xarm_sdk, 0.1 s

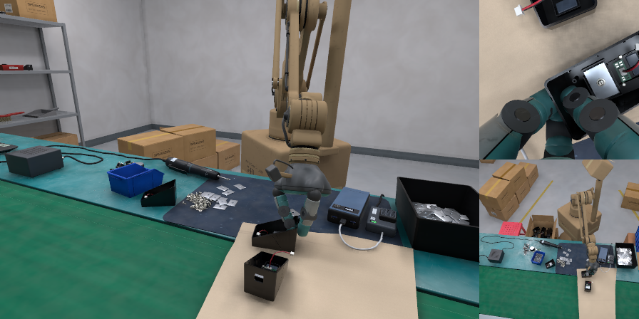R 363 592 50, 23 37 -90, -8 -92 -39, 0, tips 0 -10 119, 11 6 120, -8 4 119. Camera 656 980 342, -37 -87 -32, -92 38 2
arm.set_servo_cartesian([363.4, 592.3, 49.9, -156.3, -10.6, -9.6])
arm.set_gripper_position(2)
arm.move_thumb(0.0, -10.3, 119.3)
arm.move_index(10.7, 6.2, 120.3)
arm.move_middle(-7.8, 4.5, 118.7)

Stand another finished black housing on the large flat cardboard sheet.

arm.set_servo_cartesian([363.4, 592.4, 49.9, -156.4, -10.6, -9.6])
arm.set_gripper_position(169)
arm.move_thumb(0.0, -23.5, 120.1)
arm.move_index(22.7, 13.2, 120.3)
arm.move_middle(-21.8, 12.5, 120.7)
